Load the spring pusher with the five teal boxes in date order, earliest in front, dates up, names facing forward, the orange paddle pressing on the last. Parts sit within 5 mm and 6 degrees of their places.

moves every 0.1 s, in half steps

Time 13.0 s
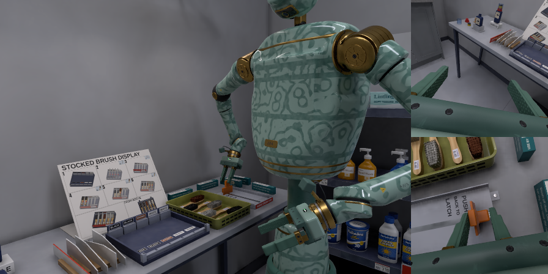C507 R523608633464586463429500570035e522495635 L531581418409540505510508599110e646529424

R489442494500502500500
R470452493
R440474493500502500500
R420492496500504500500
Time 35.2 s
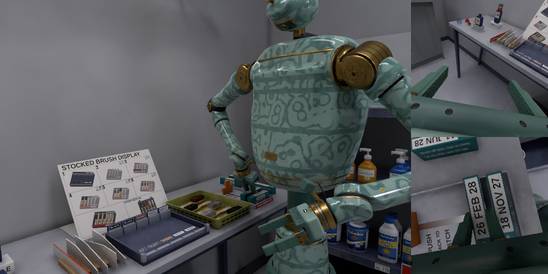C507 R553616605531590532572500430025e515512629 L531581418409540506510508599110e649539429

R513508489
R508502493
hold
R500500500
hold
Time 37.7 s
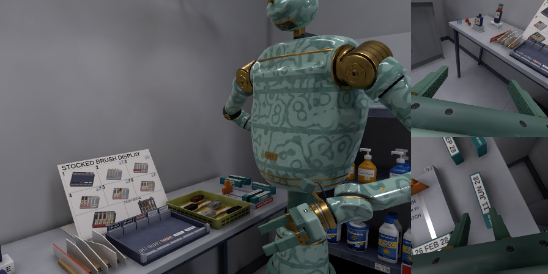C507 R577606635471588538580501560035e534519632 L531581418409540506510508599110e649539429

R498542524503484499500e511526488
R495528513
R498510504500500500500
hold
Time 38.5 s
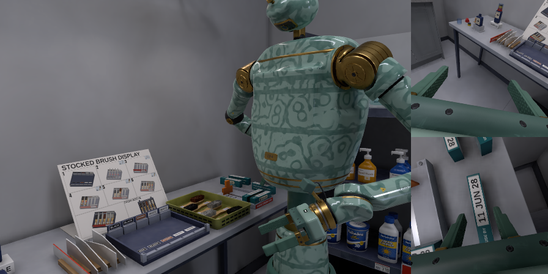C507 R575616640468587537576501565050e536524629 L531581418409540506510508599110e649539429

R485534519
R492520511501498498500
R498506504
R500500500500500500500
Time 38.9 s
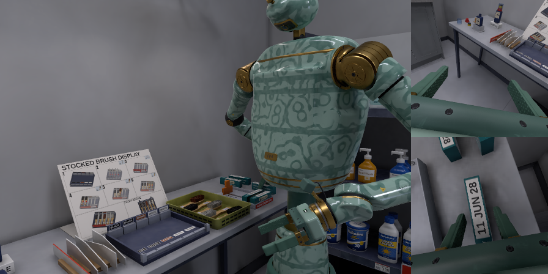C507 R573621643468587537575500566050e536526628 L531581418409540506510508599110e649539429

hold
hold
R500500500500500500460
R500500500500500500460
R500500500500500500470
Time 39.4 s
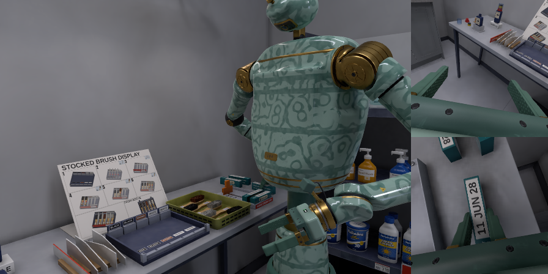C507 R574621643468587537575500566026e536526628 L531581418409540506510508599110e649539429

hold
R500494500
R500466500
R499438497500502500500
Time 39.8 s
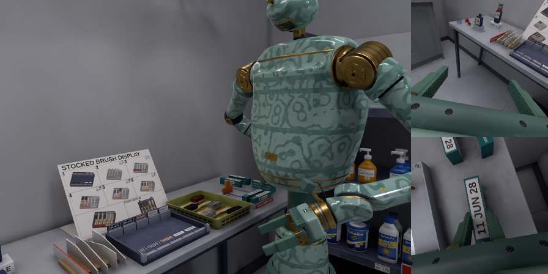C507 R574616643468587537575500566025e535524629 L531581418409540506510508599110e649540429

R491428491500514500500
R481432481500530500500
R471456469500548500500
R463482460501560503500
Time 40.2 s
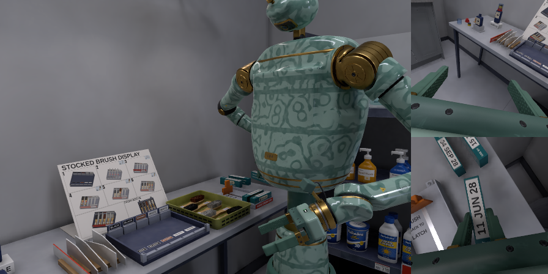C507 R569604637480587544590500543025e528513634 L531581418409540506510508599110e649539429

R460496456501564503500
R461500454500566500500
R462500452500566500500
R461500450500566500500
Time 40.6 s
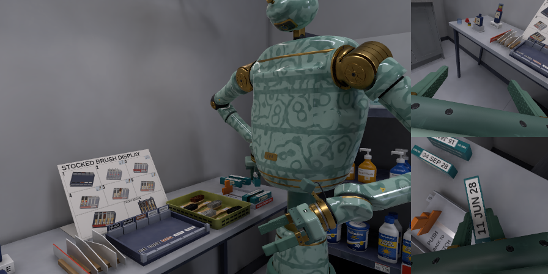C507 R560604627503587549600500494025e519506633 L531581418409540506510508599110e649540429

R461500450499566502500
R461502450499564502500
R463504451500562500500
R465504452498560499500
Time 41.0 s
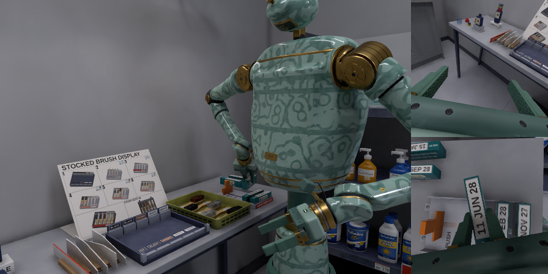C507 R552605616525587542585500448025e513501632 L531581418409540506510508599110e649540429

R469502461498550499500
R477502472500536500500
R488502484500520500500
hold
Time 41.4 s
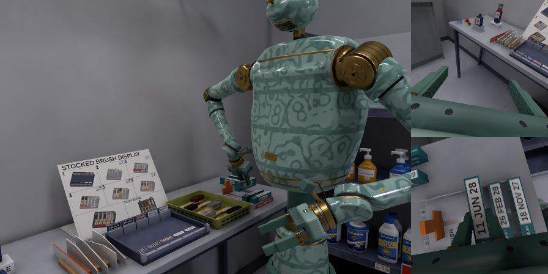C507 R547605611534587535571500430025e511499632 L531581418409540506510508599110e649540429

R500500500
hold
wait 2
R503518499
R503536499500498500500e501534489
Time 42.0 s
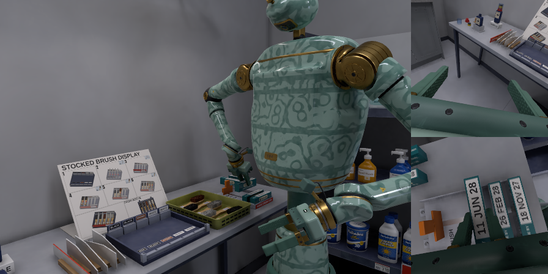C507 R548607611534587535571500430025e511500631 L531581418409540506510508599110e649539429

R502540501
R500538500
R502532496
R506524494
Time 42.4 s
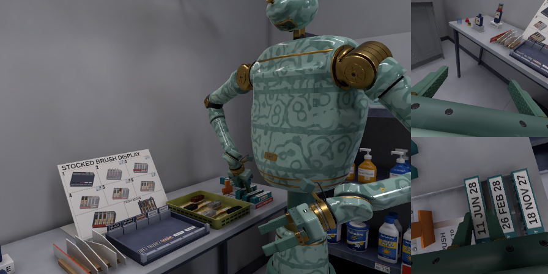C507 R548615611534587535572500430025e512508629 L531581418409540506510508599110e649539429

R509516491
R510510490
R506504492
hold
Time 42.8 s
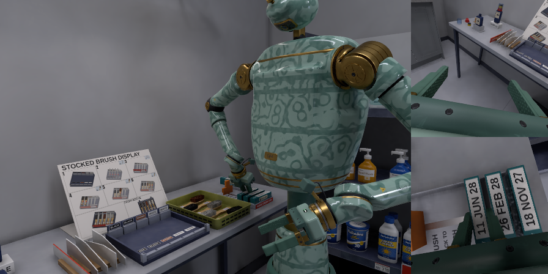C507 R550618609534587535572500430025e513511628 L531581418409540506510508599110e649539429

R501500498
hold
hold
R500498500500500500510
hold
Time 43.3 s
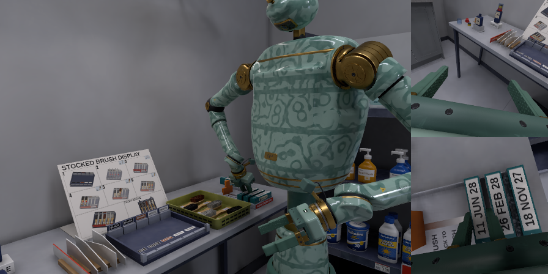C507 R550618609534587535572500430033e513511628 L531581418409540506510508599110e649539429

hold
hold
R500496500
R500474500
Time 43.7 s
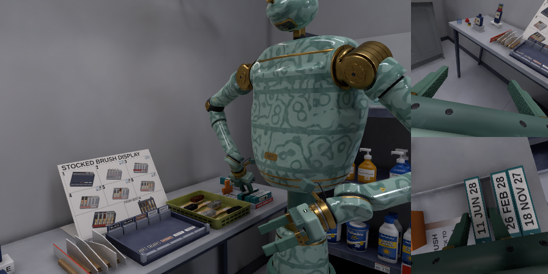C507 R550617608534587535572500430035e513511628 L531581418409540506510508599110e649539429

R501448503
R501438512500492500500
R498442526500480500500
R493462546500466500500
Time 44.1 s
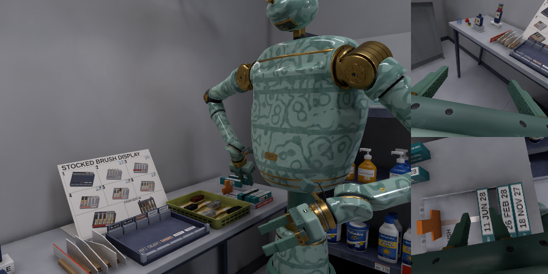C507 R549605612530588538579500438035e511501631 L531581418409540506510508599110e649539429

R490482565501454498500
R489492576503444499500
R487496579503440499500
R487498579503440499500
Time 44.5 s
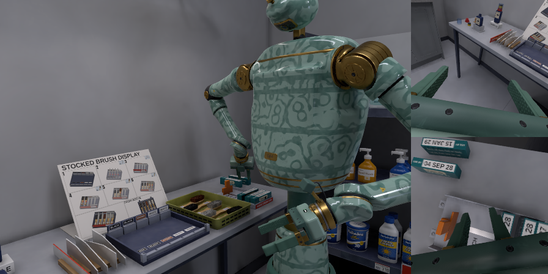C507 R547603629512587548597500476035e512496633 L531581418409540506510508599110e649539429

R487498579502440501500
R486498577502440501500
R486498577503440499500
R487498575501440498500
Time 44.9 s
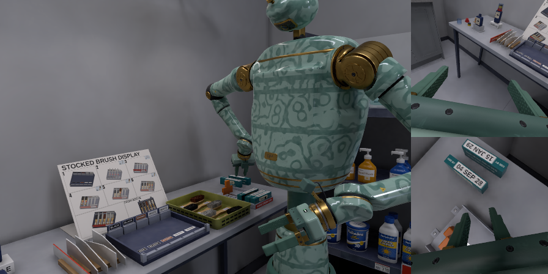C507 R544603646490586550598500521035e514495634 L531581418409540506510508599110e649539429

R487498575500440500500
R486498572501440503500
R486500569502442501500
R484510564500450500500
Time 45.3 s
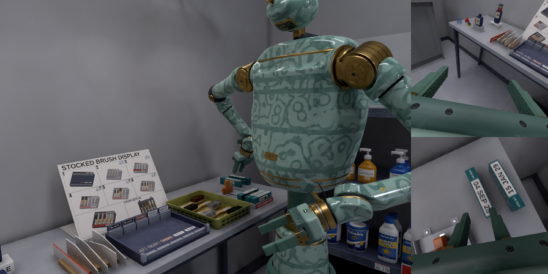C507 R541604662469586541579500561035e517496635 L531581418409540506510508599110e649539429

R484524555500460500500
R484536539502474501500
R485540524502488501500
R492526511
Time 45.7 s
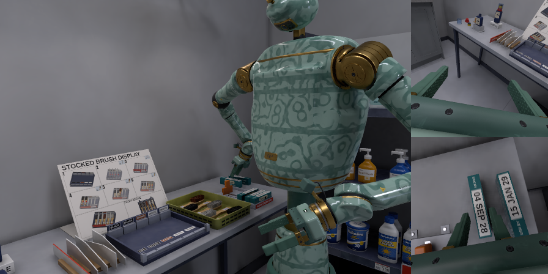C507 R538611670462586535568500574035e521504635 L531581418409540506510508599110e649539429

hold
hold
hold
R494512503500500500515
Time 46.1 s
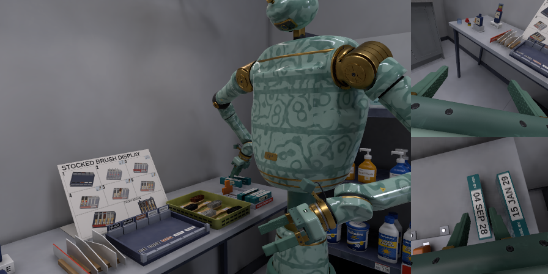C507 R538612670462585535568500573035e521505635 L531581418409540506510508599110e649539429

R488524510
R486528513
R484526512
R485526510
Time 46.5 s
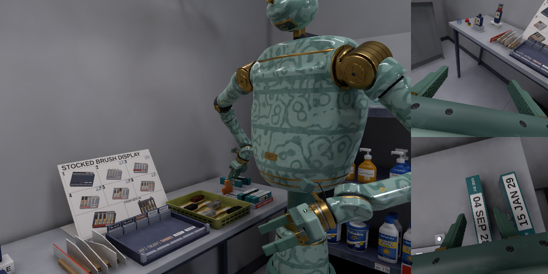C507 R535618673462586535568500574050e523509634 L531581418409540506510508599110e649539429

R488524510e503524490
R494514506
hold
hold
hold
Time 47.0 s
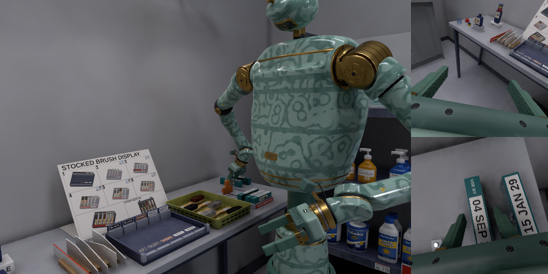C507 R533621674462586535568500573050e523512632 L531581418409540506510508599110e649539429

R500500500500498500460
R500500500500498500460
R500500500500500500460
R500500500500500500490
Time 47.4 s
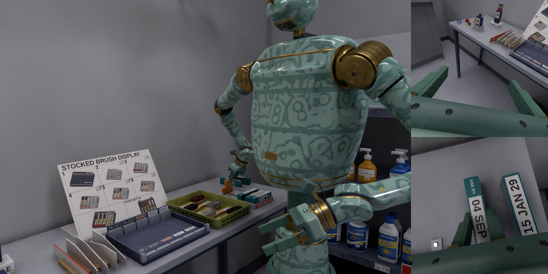C507 R533621674462585535567500574025e524512632 L531581418409540506510508599110e649539429

R500494500500500500490
R500470500500500500490
R500444500
R500426500
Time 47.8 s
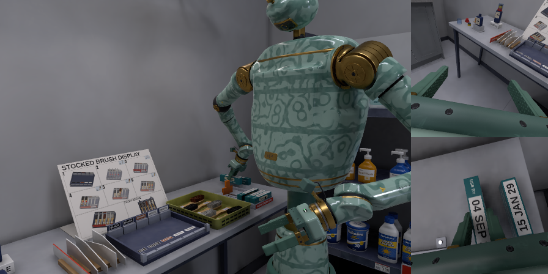C507 R533615674462585535567500574025e521507634 L531581418409540506510508599110e649539429

R500420496
R501424485498490499500
R503434470498476499500
R504458450499460502500
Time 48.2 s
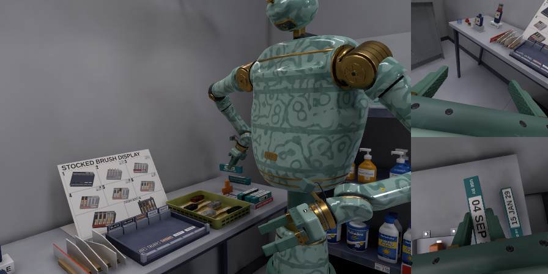C507 R534599670460586532561499579025e516493635 L531581418409540506510508599110e649539429

R507482431499448502500
R507496422499442502500
R509500419500438500500
R510500417498438499500
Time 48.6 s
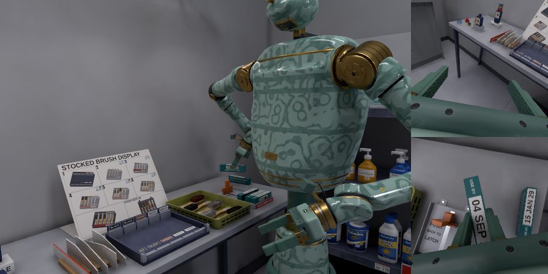C507 R535596655450586513524499597025e517494636 L531581418409540506510508599110e649539429

R512500418498440499500
R512500418498438499500
R512502418497438501500
R514504419497438501500
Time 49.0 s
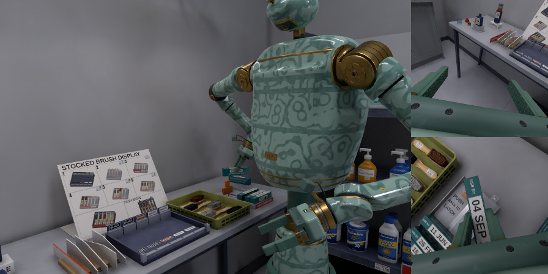C507 R537596637450586490479500598025e517495636 L531581418409540506510508599110e649539429

R515506417500440500500
R515508422500442500500
R514510431498446499500
R512510443498454499500
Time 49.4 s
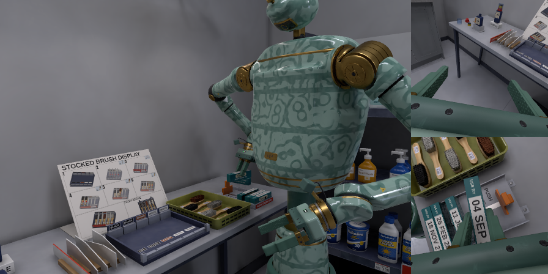C507 R540598620458586470440499580025e516495635 L531581418409540506510508599110e649539429

R510508456498466499500
R506506476500482500500
R502502492500494500500
hold
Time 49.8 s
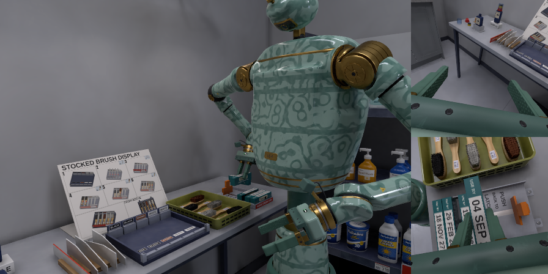C507 R541599614464586463428499570025e516495635 L531581418409540506510508599110e649539429

hold
R499518502502500496500
R500536504505500496500
R500546504507500495500
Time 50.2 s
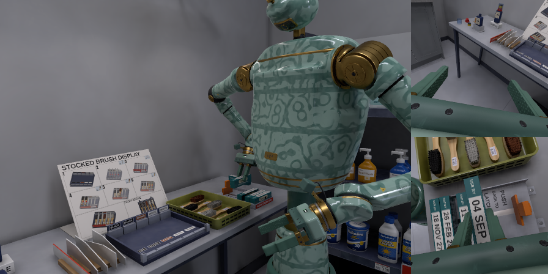C507 R541603615465587464428500570025e517498635 L531581418409540506510508599110e649539429

R502548505507500495500e500532491
R501544503505500496500
R500538500
R505530498
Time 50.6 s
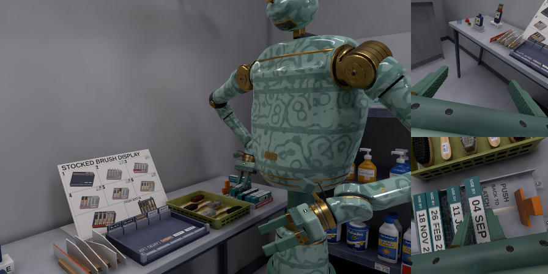C507 R541613615468589467428500569025e517505633 L531581418409540506510508599110e649539429

R507522495
R509514491
R510508490
R508504493
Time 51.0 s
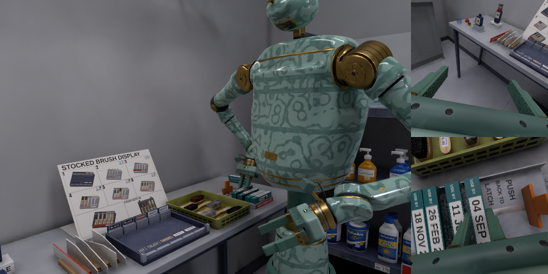C507 R543617614468589467428500570025e519509632 L531581418409540506510508599110e649539429

hold
hold
R500500500501500498510
hold
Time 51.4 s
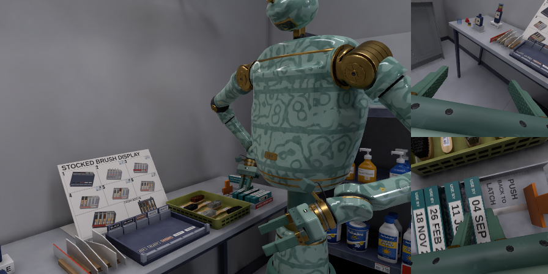C507 R543617613468589467428500570027e519509632 L531581418409540506510508599110e649539429

hold
hold
R500494500
R500470500
